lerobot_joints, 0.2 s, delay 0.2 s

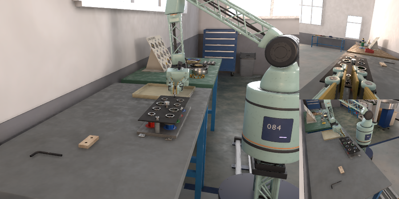R joints 108 56 131 64 82 -7, 196 -469 891, 98 15 -9, 15 -99 0, 12. Torso joints 37. Base. Camera 1432 -188 1218, -91 -30 -29, -31 95 -1
{"j1.pos": 107.7, "j2.pos": 55.9, "j3.pos": 131.5, "j4.pos": 64.2, "j5.pos": 81.8, "j6.pos": -6.6, "grip.pos": 7, "t1.pos": 37.3, "forward.pos": 0.0, "left.pos": 0.0, "turn_left.pos": 0.0}

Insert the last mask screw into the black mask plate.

{"j1.pos": 107.7, "j2.pos": 56.7, "j3.pos": 131.2, "j4.pos": 64.2, "j5.pos": 81.7, "j6.pos": -7.0, "grip.pos": 0, "t1.pos": 37.2, "forward.pos": 0.1, "left.pos": 0.0, "turn_left.pos": 0.0}
